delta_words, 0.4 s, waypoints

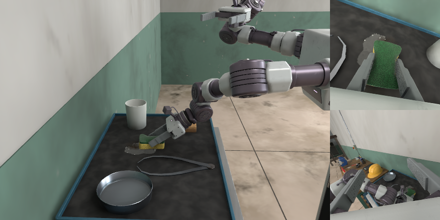R 180 88 1020, -67 7 -74, -74 -4 67, 104. L -60 522 943, -83 55 -4, -5 0 100, 47. Camera 541, 0 39 92, 100 1 0

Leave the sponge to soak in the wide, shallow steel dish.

R right 1 up 1 tipaway 0 L left 31 down 4 near 2 tipright 1 close 2
